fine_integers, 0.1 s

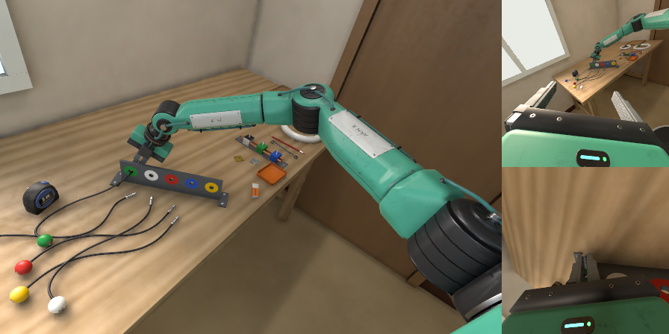R 554 -809 48, 41 -17 -90, -84 31 -45, 8. L 569 51 339, 6 -98 -17, -91 2 -42, 110. Camera 500 -113 642, -32 -71 -63, -95 25 20
55424,-80906,4805,-16193,23275,-5570,753,56857,5066,33931,11232,-16559,14476,11000

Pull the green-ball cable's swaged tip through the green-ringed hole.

52008,-83994,4681,-16189,23847,-5534,46,56822,5042,33949,11220,-16562,14492,11000
